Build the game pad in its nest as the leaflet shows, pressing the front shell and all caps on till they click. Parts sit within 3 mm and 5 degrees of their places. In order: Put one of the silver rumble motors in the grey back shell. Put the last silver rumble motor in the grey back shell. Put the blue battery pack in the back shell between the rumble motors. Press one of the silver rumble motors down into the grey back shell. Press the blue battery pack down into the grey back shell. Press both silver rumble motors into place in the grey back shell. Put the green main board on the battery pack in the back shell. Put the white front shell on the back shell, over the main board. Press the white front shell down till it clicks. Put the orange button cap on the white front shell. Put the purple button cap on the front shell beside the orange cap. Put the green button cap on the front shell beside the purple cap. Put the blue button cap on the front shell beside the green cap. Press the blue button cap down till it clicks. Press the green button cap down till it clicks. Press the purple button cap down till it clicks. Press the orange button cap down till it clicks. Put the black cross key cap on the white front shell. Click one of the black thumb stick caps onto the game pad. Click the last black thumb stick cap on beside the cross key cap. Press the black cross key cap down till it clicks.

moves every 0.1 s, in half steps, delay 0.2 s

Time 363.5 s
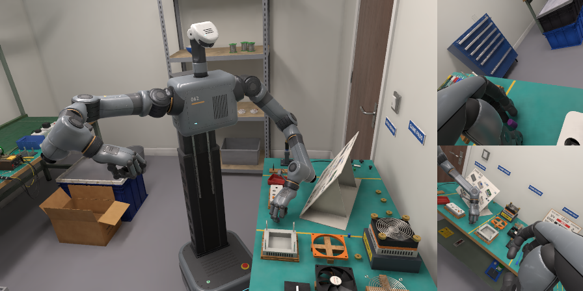C526 R422622453509598517600491496010t517528608i526565609m506544575r487540566e370587525 L548725522494600493569509572022t516473623i525434625m506434624r487460567e575657623

Lt501500501
L498502501t500498501i500503500m500502501
L498498501500502500500t500496500i500505500m500504500
L498496501t500494500m500504500
L500494500500500500500t500494500i500505500m500505500
R500500500 L500496500t500495500i500505500m500505500
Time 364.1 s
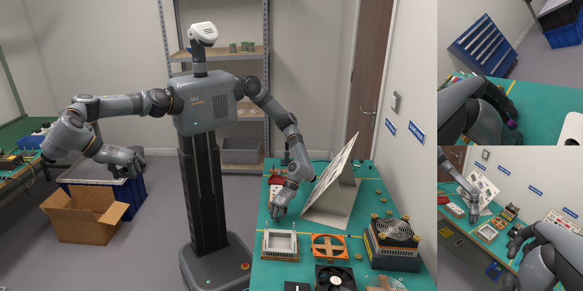C526 R422622453509598517600491496010t517528608i526565609m506544575r487540566e370587525 L548725522494600494570509571017t517471624i525437625m506437624r487460567e575657623

Lt500495500i500505500m500505500
Lt500495500i499505500m500505500
Lt500495500i499505500m500505500
Lt500500499i500505500m500503500
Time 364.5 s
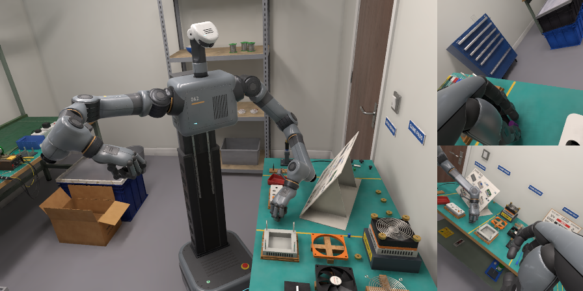C526 R422622453509598517600491496010t517528608i526565609m506544575r487540566e370588525 L548724522494600494570509571005t517464624i524443625m506442625r487460567e575657623

Lt501496498i500502499m500501499
Lt501491497i500503498m500503498r500500497
Lt502487496i500503498m500504497
Lt501492498i500502499m500503499r500500497
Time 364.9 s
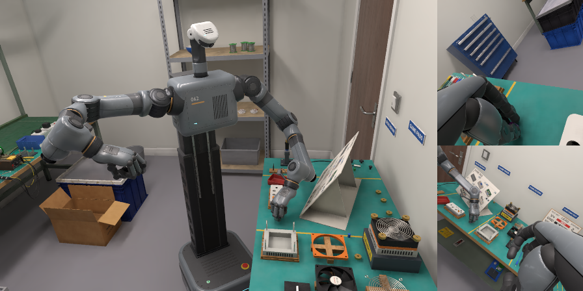C526 R422622453509598517600491496010t517528608i526565609m506544575r487540566e370588525 L548724522494600494570509571002t517463623i524446625m506444625r487460566e575657623

Lm500503498r500500497
L500496500i500503498r500500497
L500480500r500500497
L500464500
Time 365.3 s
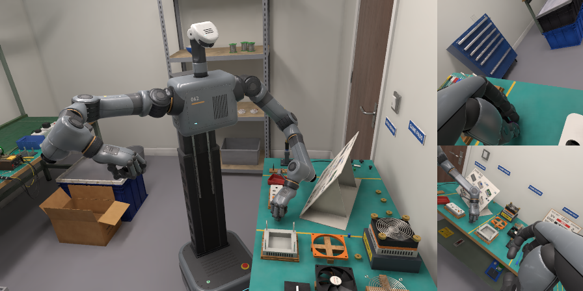C526 R422622453509598517600491496010t517528608i526565609m506544575r487540566e370588525 L548724522494600494570509571001t517462623i524445625m506444624r487460562e575657623

L500460500i500503499r500500497
L500464500
L500478500
L500492500t500494498r500499499
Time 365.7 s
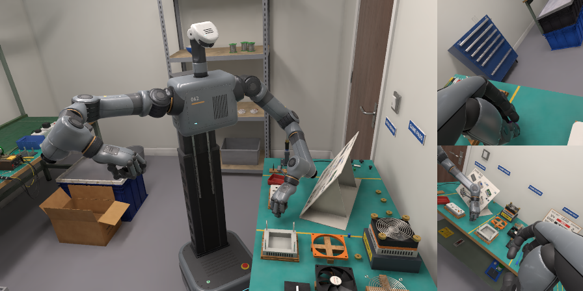C526 R422622453509598517600491496010t517528608i526565609m506544575r487540566e370588525 L548717522494600494570509571001t517462623i524445624m506444624r487460559e578654624

hold
hold
Lr500499499
L501498502
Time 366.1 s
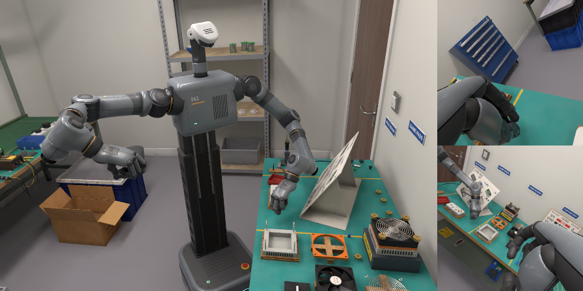C526 R423622453509598517600491496010t517528608i526565609m506544575r487540566e370588525 L548716522494600494570509571001t517462623i524445624m506444624r487459558e579653624

L503486510500498500500i500504499r500499499
L504472520500494500500t501493498m500504498
L510460538500486500500
L515458556500480500500e507468571
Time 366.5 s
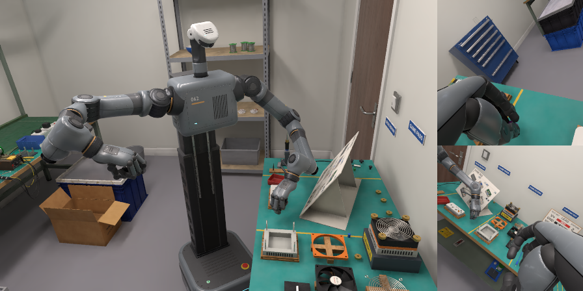C526 R422623453509598517600491496010t517528608i526565609m506544575r487540566e370588525 L548714524494600494569509572001t516462623i524445624m506444624r486458557e580652627

L517464568500474500500t501492498
L516476571501470502500t501491497i500505498m500505498
L515494565501474502500
L514510554500480500500
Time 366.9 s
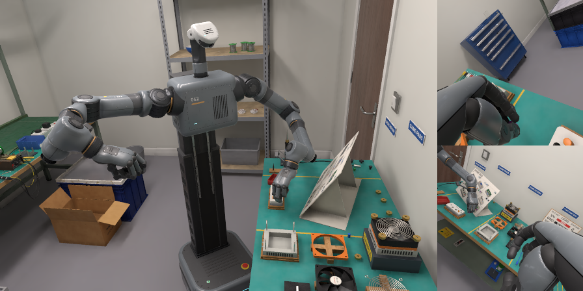C526 R423622453509598517600491496010t517528608i526565609m506544575r487540566e370588525 L552705538495600493554509584001t517462623i524445624m506444624r486458557e581643644

L509518536500488500500i500504499
L505520522
L503512510
hold
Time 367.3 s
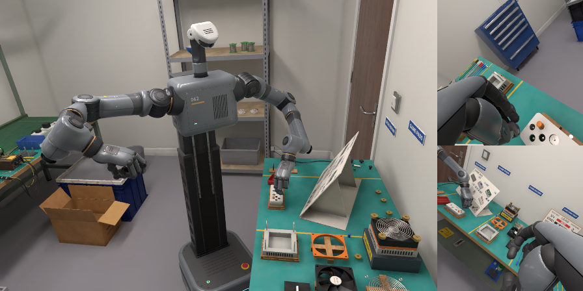C526 R422622453509598517600491496010t517528608i526565609m506544575r487540566e370588525 L553707546496600492545509589001t517462623i524445624m506444624r486458557e578639653

L500500500
hold
L500500500502500499500
L495502498505500497500
L489502497511500494500
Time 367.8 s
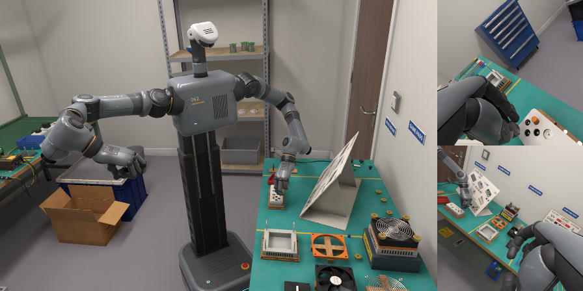C526 R422622453509598517600491496010t517528608i526565609m506544575r487540566e370588525 L554709547496600493545508589001t517462623i524445625m506444624r486458557e578639653

L486504496516500491500
L484504495520500491500
L484504495520500491500
L484506495518500490500
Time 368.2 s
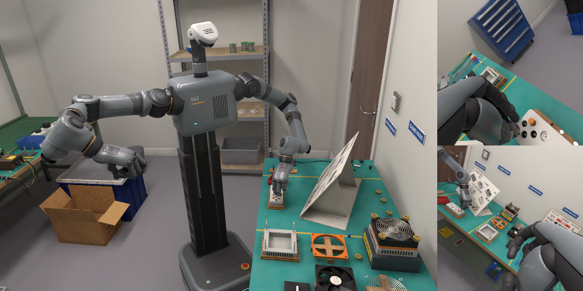C526 R422622453509598517600491496010t517528608i526565609m506544575r487540566e370588525 L551709546502600504545496589001t517462623i524445625m506444624r486458557e581640648

L489510497516500491500
L494512497512500493500
L496514497509500495500
L499512498507500496500
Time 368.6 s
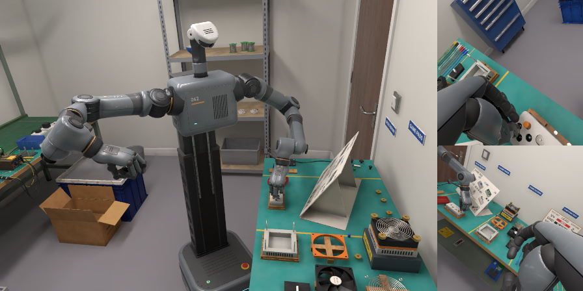C526 R422622453509598517600491496010t517528608i526565609m506544575r487540566e370588525 L549711546508599515544483588001t517461623i524445625m506444624r486458557e582644641

hold
hold
L498500501
hold
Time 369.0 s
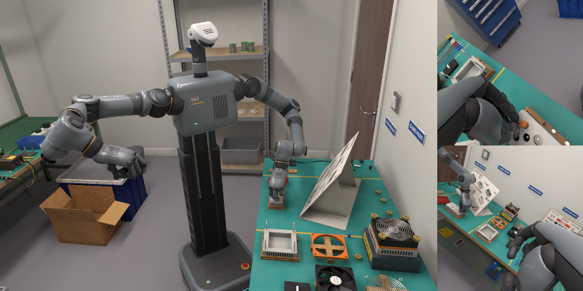C526 R422622453509598517600491496010t517528608i526565609m506544575r487540566e370588525 L549713546509598518544479587001t517461623i524445625m506444624r486458557e582645639

hold
L500504500
L500508500
L500510500
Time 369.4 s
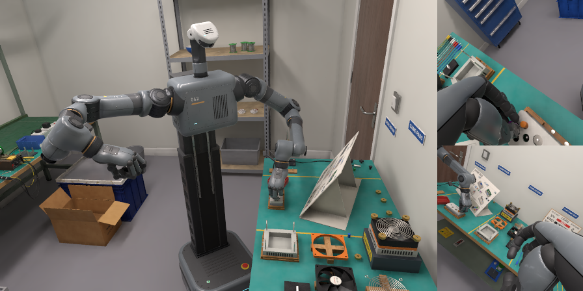C526 R422622453509598517600491496010t517528608i526565609m506544575r487540566e370588525 L549713546509598518544480587001t517461623i524445625m506444624r486458557e582645639

L500508500
hold
hold
L500502500
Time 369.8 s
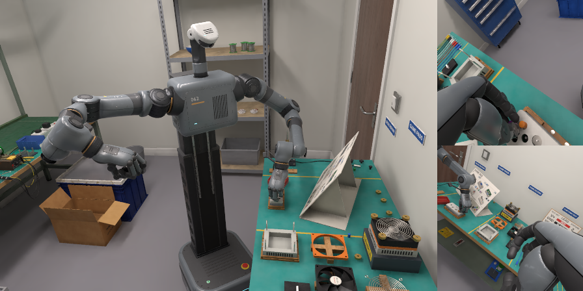C526 R422622453509598517600491496010t517528608i526565609m506544575r487540566e370588525 L549715546509598518544480587000t517461623i524445624m506444624r486458557e581646639

L499502498
L498502496
L498502496
hold
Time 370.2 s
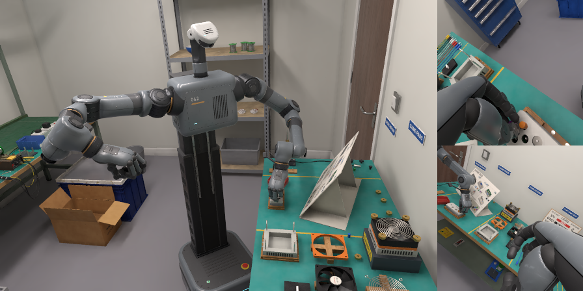C526 R422622453509598517600491496010t517528608i526565609m506544575r487540566e370588525 L548715545510598518544480587000t517461623i524445624m506444624r486458557e581646638

hold
hold
L498500496
L498500496498500501500
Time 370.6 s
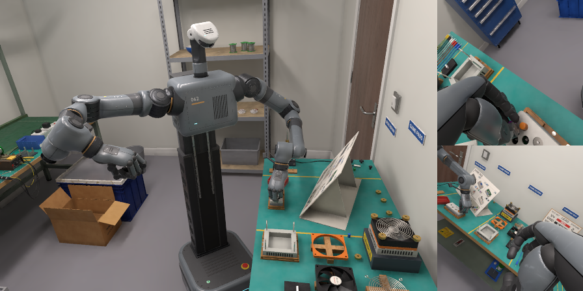C526 R423622453509598517600491496010t517528608i526565609m506544575r487540566e370588525 L548715545509598518544479587000t517461623i524445624m506444624r486458557e581646638

L500500500488500507500
L501500506475500514500
L503500510470500516500
L506502511469500515500
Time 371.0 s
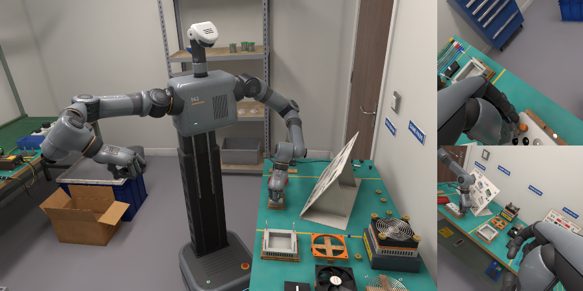C526 R423622453509598517600491496010t517528608i526565609m506544575r487540566e370588525 L548715545505599510545489589001t517462623i524446624m506444624r486458557e580645643

L507504508476500511500e491484537
L503504505485500506500
L501502502
hold
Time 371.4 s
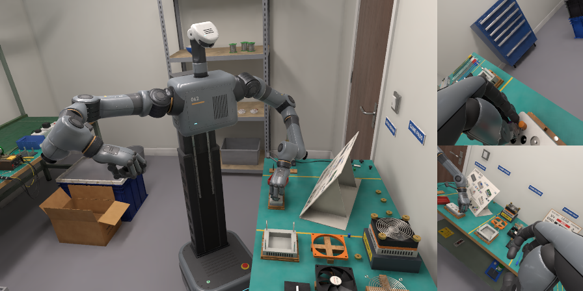C526 R422622453509598517600491496010t517528608i526565609m506544575r487540566e370588525 L549715546496600492545509589000t516462623i524446624m506444624r486458557e578642651

hold
L502502499t500496499i500502499m500503499
Lt499500500i500501500m500501500
Lt500501500i500499500m500499500
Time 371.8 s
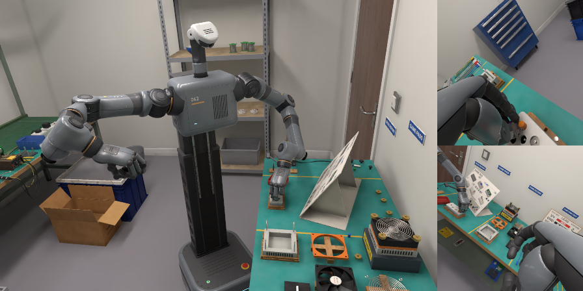C526 R422622453509598517600491496010t517528608i526565609m506544575r487540566e370588525 L549715546496600492545509589001t517462623i524445624m506444624r486458557e578642651

Lt500502500i500498500m500498500
Lt500503500i500498500m500498500
L502500499t500504500i500497500m500497500
L500488500t499505500i500497500m500497499
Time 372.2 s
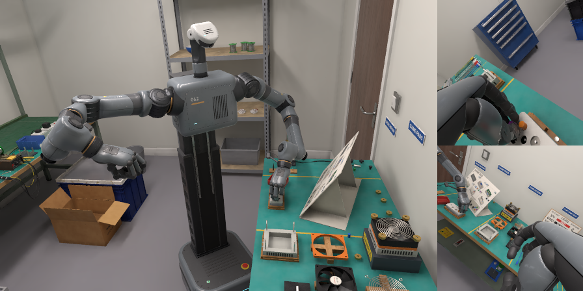C526 R422622453509598517600491496010t517528608i526565609m506544575r487540566e370588525 L549715546496600492545509589004t517463623i524443625m506441625r486458557e578642651

L500472500t499505500
L498460496t500502501i500497500m500499500r500501504
L499456494r500502506
L497464490r500502507
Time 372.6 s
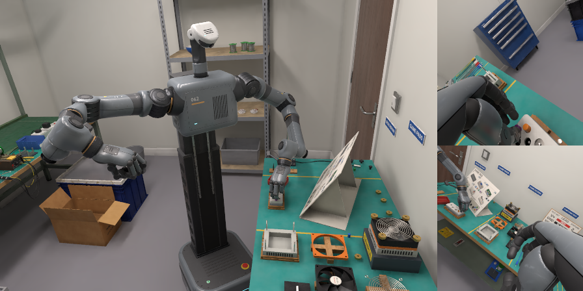C526 R422622453509598517600491496010t517528608i526565609m506544575r487540566e370588525 L549709545496600492545509589012t516468623i525440625m506439624r487458559e579640651

L497474490r500501505
L499486494r500500504
hold
Lr500500502
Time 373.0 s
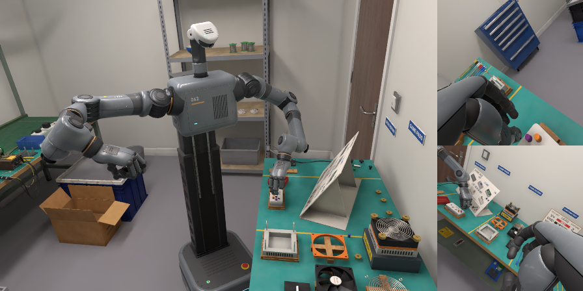C526 R422622453509598517600491496010t517528608i526565609m506544575r487540566e370588525 L548704544496600492545509589013t517468624i525439625m506439624r487460565e581638650

hold
L501498502t500502500i500498500m500498500
L509482504499500503500t500505500i500495500m500495500
L519460510498500505500
L532440517497502506500
L542426522497502506500
